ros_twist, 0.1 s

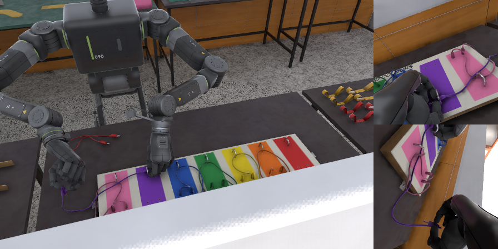R 706 -173 109, 79 -36 -50, 41 91 0, 0, tips 19 34 107, 19 55 108, 7 44 67, -10 42 59, -22 40 53. L 624 70 20, 2 -34 -94, -100 -6 -1, 0, tips 18 -35 106, 19 -55 108, 7 -44 66, -10 -41 60, -21 -40 54. Base. Camera 1253 37 748, -74 19 -65, 26 97 -1

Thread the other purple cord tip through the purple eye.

right_twist: {linear: {x: 0.000, y: 0.000, z: 0.000}, angular: {x: 0.00, y: 0.00, z: 0.00}}
right_gripper: {position: 0.000}
right_thumb: {thumb_x: 0.000, thumb_y: 0.000, thumb_z: 0.000}
right_index: {index_x: 0.000, index_y: 0.000, index_z: 0.000}
right_middle: {middle_x: 0.000, middle_y: 0.000, middle_z: 0.000}
right_ring: {ring_x: 0.000, ring_y: 0.000, ring_z: 0.000}
right_little: {little_x: 0.000, little_y: 0.000, little_z: 0.000}
left_twist: {linear: {x: 0.003, y: 0.010, z: 0.000}, angular: {x: 0.00, y: 0.00, z: 0.00}}
left_gripper: {position: 0.000}
left_thumb: {thumb_x: 0.000, thumb_y: 0.000, thumb_z: 0.000}
left_index: {index_x: 0.000, index_y: 0.000, index_z: 0.000}
left_middle: {middle_x: 0.000, middle_y: 0.000, middle_z: 0.000}
left_ring: {ring_x: 0.000, ring_y: 0.000, ring_z: 0.000}
left_little: {little_x: 0.000, little_y: 0.000, little_z: 0.000}
cmd_vel: {linear: {x: 0.000, y: 0.000}, angular: {z: 0.00}}
